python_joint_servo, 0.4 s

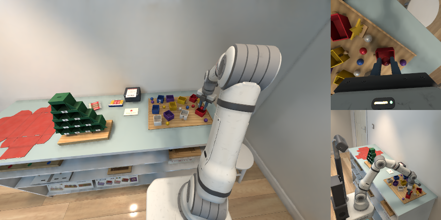R joints 19 22 103 0 56 31, 541 -166 73, 0 0 -100, -77 -64 0, 25. Torso joints 408. Base. Camera 6 142 584, 72 -7 -69, -9 -100 0
arm.servo_j([0.333, 0.381, 1.796, 0.003, 0.969, 0.537])
arm.gripper.move(0.025)
torso.move(0.408)
base.move(0.000, 0.000, 0.000)

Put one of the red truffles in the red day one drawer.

arm.servo_j([0.331, 0.430, 1.835, 0.004, 0.881, 0.548])
arm.gripper.move(0.022)
